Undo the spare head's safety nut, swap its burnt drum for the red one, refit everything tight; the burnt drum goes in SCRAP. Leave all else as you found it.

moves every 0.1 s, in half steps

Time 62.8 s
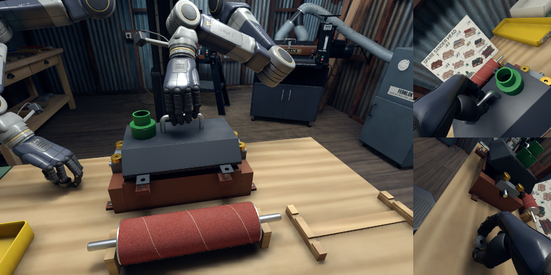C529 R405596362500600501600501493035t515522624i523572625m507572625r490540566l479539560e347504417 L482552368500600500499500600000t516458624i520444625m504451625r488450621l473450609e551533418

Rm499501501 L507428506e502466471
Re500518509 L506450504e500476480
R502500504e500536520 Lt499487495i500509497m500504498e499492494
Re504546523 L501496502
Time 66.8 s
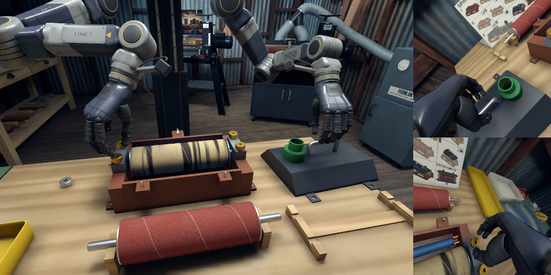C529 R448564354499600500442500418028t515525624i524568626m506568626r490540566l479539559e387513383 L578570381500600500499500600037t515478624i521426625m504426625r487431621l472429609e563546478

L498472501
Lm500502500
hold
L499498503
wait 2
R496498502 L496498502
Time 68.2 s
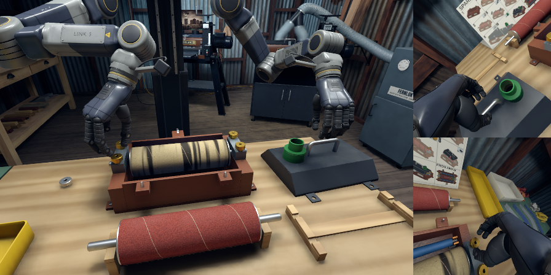C529 R448564354499600500442500418028t515525624i524568626m506568626r490540566l479539559e386513383 L578568381500600500499500600035t515478624i521428625m504429625r487429621l472426609e565545478

Lt500520502i502478502m501483502r501519487l503515496
Lt500528499i502474499m502472501r502529467l506532480
Lt500526497i502477497m502472499r502525454l506532461
Li501486497r501511461l502519460
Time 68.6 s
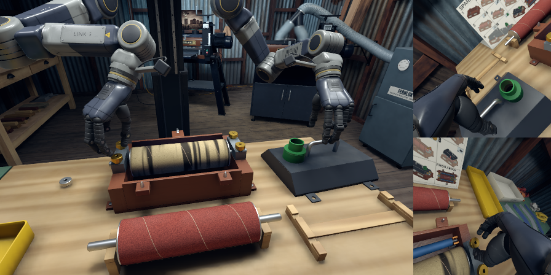C529 R448564354499600500442500418028t515525624i524568626m506568626r490540566l479539559e386513383 L578568381500600500499500600089t515505625i523400626m506402627r489459588l478458588e565545478

hold
Lr501499493l500499489
Lr501500498l501500497
L496490502500508500500t500492501i500508501m500509500r500500499l500499497
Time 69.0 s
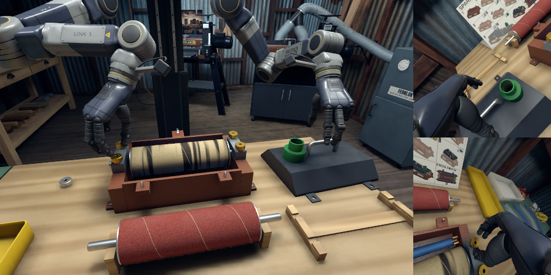C529 R448564354499600500442500418028t515525624i524568626m506568626r490540566l479539559e386513383 L578568381500600500499500600096t515513623i524394624m506394625r490460567l478462562e565545478

L496476502500520500500t500488501i500512501m500512500
L492464501500538500500t501487501i500511500m500512500l500499498
L484456498500560500500t501490501i500506499m500512500e549452478
L474456496500576500500i500508499m500512500e552446465
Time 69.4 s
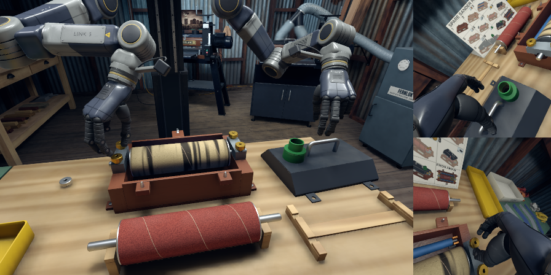C529 R448564354499600500442500418028t515525624i524568626m506568626r490540566l479539559e386513383 L576561381500600500528500596076t515498626i524408625m506408625r490460566l478461560e572538475

L466466493500582500500i500512500m500512500e544452452
L456478491500582500500t499498498i500511500m500512500e531460442
L449488488500584500500t499493499i500512500m500512500e522464433
L447494489500584500500t500490500i500512500m500511500e515466425
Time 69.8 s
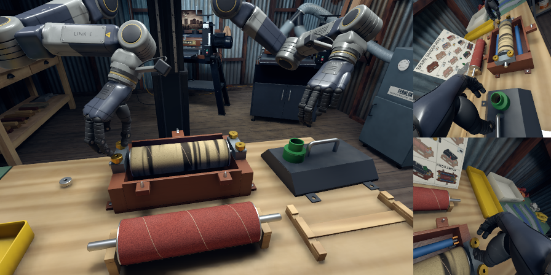C529 R448564354499600500442500418028t515525624i524568626m506568626r490540566l479539559e386513383 L567556379500600500579500561056t515493624i524421626m506424625r490460566l478461560e580529463

L445498490500584500500t500489500i500511500m500505500e509466422
L445498490500584500500t500489500i500505500m500504500e501466419
L447498489500582500500t500489500i500503500e494464415
L447500489500582500500t500499500i500502500e493452416
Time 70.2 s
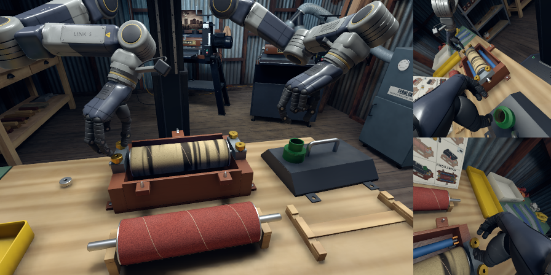C529 R448564354499600500442500418028t515525624i524568626m506568626r490540566l479539559e386513383 L556556376500600500600500501034t515480625i524431626m506431625r490460566l478461560e580521446

L445500490500584500500t501494499i500505499m500504499r500500498l500500498e495430417
L445498490500584500500t500498500i500501500m500501500r500500499l501500500e488420415
L447498489500582500500t501491498i500502499m500503499r500500499l501500499e475424415
L444498488498582501500t500498500i500497500m500498500r500500501l500500501e462420412
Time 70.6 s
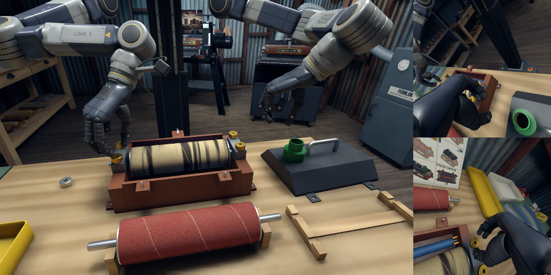C529 R448564354499600500442500418028t515525624i524568626m506568626r490540566l479539559e386513384 L544556373500600500581500441027t515475624i524434625m506434625r490460565l479461559e577506428

L444498488498584501500i500498500e449430416
L444500488500584500500e436440421
L441506487500584500500e429462429
Re499494498 L441514487500582500500e426488439
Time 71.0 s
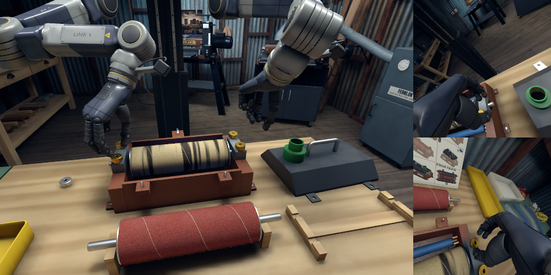C529 R448564354499600500442500418028t515525624i524568626m506568626r490540566l479539559e386513383 L532557369500600500529500404028t515474624i524432625m506432625r490460566l478461560e565493411

L445526490500578500500e426502448
L455532494500564500500
L470530496498544501500
L482520499498526501500
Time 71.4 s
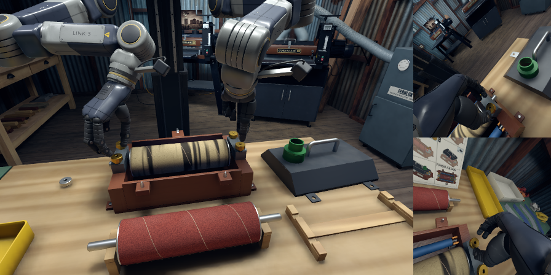C529 R448564354500600500442500418028t515525624i524568626m506568626r490540566l479539559e386512383 L522563367500600500481500402028t515475624i524432625m506432625r490460566l478461560e552494402

hold
hold
hold
hold
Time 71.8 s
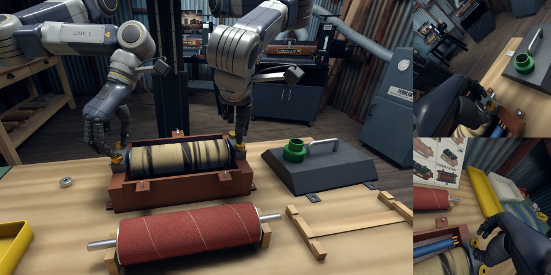C529 R448564354499600500442500418028t515525624i524568626m506568626r490540566l479539559e386512383 L521564367500600500477500403028t515475624i524432625m506432625r490460566l478461560e551494402

R499512503 L501512502
R499524503499500498500t500504500i500495500m500495500 L501526502t500496500i500503500m500503500
R500530500t500505500i500494500 L501530502i500504500m500504500
R500526500t500505500i500494500m500494500 L501526502502500499500t500496500i500504500m500504500
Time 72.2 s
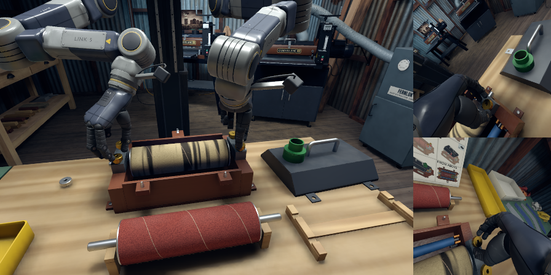C529 R448568354500600500442500418022t515528624i524565626m506565626r490540566l479539559e386514384 L521568367500600500477500403023t515472624i524434625m506434625r490460566l478461560e551497402

R499516503t500504500i500499500m501499500 L501516502t500496500i500504500m500504500
Rt500503499i499497499m500498499 Lt499500500i500501500m500499500
Rt500509497i499494498m500495497r500500498l500500498 Lt500494498i499503499m500502499r500500499l501500499
R501500502500496500500t501515495i499490497m500491496r500500497l501500497 L500500500498494501500t501487496i499506498m500505498r500500497l501500497
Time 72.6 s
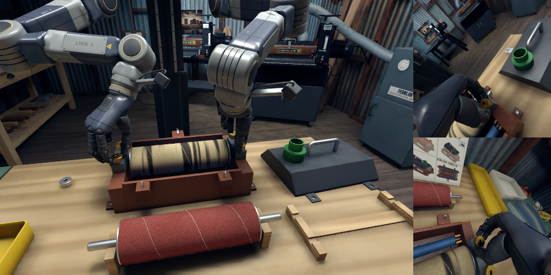C529 R448570354500600500442500418019t515530624i524564626m506564625r490540566l479539559e386515385 L521570367500600500477501403021t515471624i524435625m506435625r490460566l478461560e550498402

R501500502500466500500t501516495i499490497 L501500502498464501500t501484495i499508497m500507497e511504504
R499498503500432500500i498490497r500500497l501501497e439466515 L501500502500432500500r500500497l501500497
R499498503500408500500r500500497 L501498502500410500500i499508498m500507498r500500497l501499497
R499500503500396500500l500500498e409442541 L501498502500396500500t503486496e553522540
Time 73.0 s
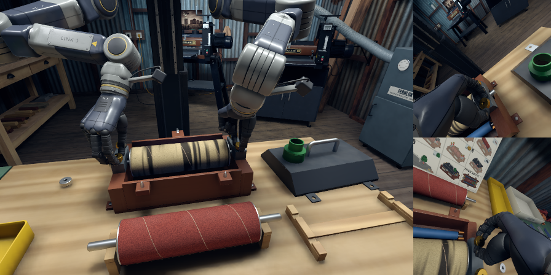C529 R448571353500600500483500401018t515530624i524563625m507563625r490540562l479540555e374509388 L521571367500600500522500402018t514469623i524436625m506436624r490460562l479461556e555500405

R500500504499392498500t502516495r500500497l500500498e417430544 L502498504498392501500i498508498r500500497l500500498
R500500504502394499500 L502500504498396501500r500499497l500500498
R500500504502416499500r500501497l500501498 L502498504501418502500e555516554
R500500504501440497500 L500498504501440502500
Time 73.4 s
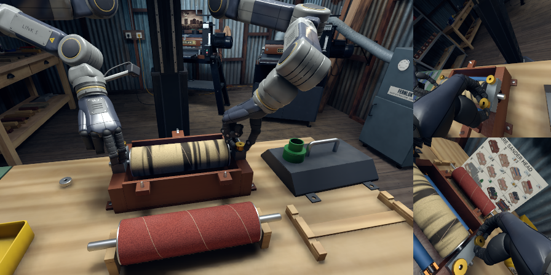C529 R447571353499600500555501416018t516531624i524563625m507563625r490540559l479540553e361493395 L522571367500600500582500443018t515469624i524436625m506436625r490460559l479460553e569504417

R500500504501450497500 L499500503500452500500r500499498l500499498
R500500504502454499500r499501498l500501499e523422483 L499500503500454500500
R500500504500456500500 L500498504500456500500e525506535
R499500503500460500500e516472491 L500498504498460501500r499499499l500499499
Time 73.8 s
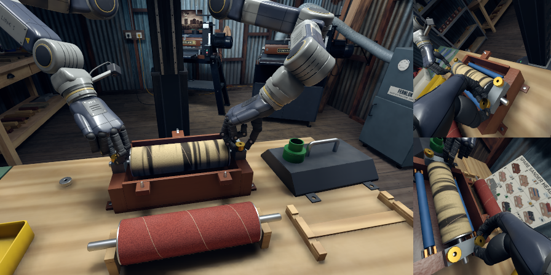C529 R447570353500600500581500441018t515531624i524563625m506563625r490541557l478541552e364478393 L522570367500600501597500476018t515469624i524436625m506437625r490459557l478459551e576506426

R498500501500464500500m499492497r500502499l500501499 L499500503498462501500
R499500503500464500500e479558512 L499498503500464500500e517498528
R499500503500462500500 L499498503500464500500
R499500503500462500500 L499500503500464500500
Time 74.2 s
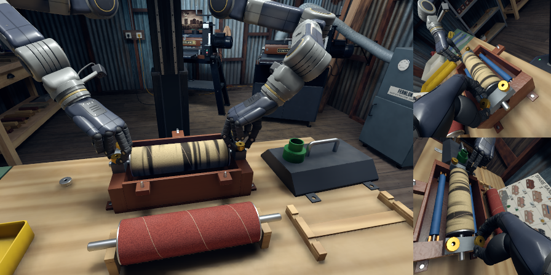C529 R447570353500600500594500465017t516531624i524563625m506563625r490543556l478542551e361487395 L522571367500600500600500504018t515469624i524436625m506437625r490458556l478458551e580506433

R499500503500450500500e501560502 L499500503500452500500
R499500503500428500500 L499500503499430498500
R499500503500418500500e538550472 L499500503499420498500e526450534
R499500503500432500500 L499498503500434500500e517428508
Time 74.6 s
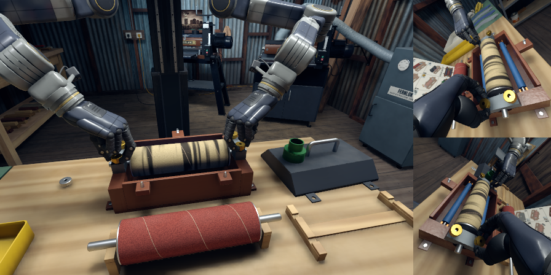C529 R447570353500600501599500513017t516531624i524563625m505563625r490543556l478542551e364499393 L522571367501600500587499550018t515469624i524436625m506437625r490458556l478458551e585501441

R499500503500452500500 L499500503501452502500e507420492
R499500503500462500500 L499500503501460502500t504485495r500499499e497424479
R499500503498462501500t500515495 L499498503500462500500
R499500503498462501500 L499500503500462500500
